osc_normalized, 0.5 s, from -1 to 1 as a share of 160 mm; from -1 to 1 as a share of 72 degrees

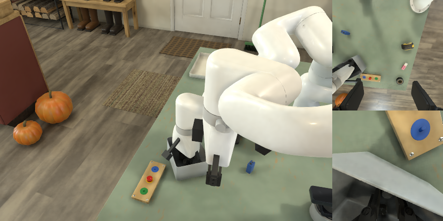R 477 -120 34, 0 0 -100, 81 -58 0, 30. L 367 138 333, 0 0 -100, 0 100 0, 89. Camera 369 558 841, 19 -74 -64, -97 -23 -3

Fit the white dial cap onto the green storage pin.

[0.003, 0.000, 0.000, 0.000, 0.000, 0.000, 0.73, 0.000, 0.000, 0.000, 0.000, 0.000, 0.000, -1.00]
